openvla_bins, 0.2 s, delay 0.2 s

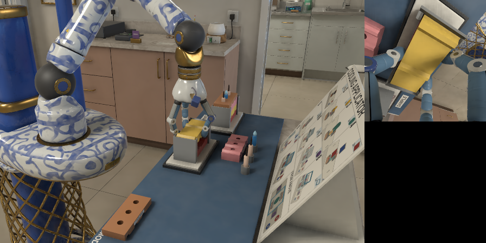R 19 22 900, 0 91 41, -93 -15 33, 55, tips 0 -42 147, 26 19 145, -26 20 145. Base. Camera 473, 0 -91 -41

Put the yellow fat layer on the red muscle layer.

128 132 130 128 128 128 72 128 128 128 128 128 128 128 128 128 128 128 128
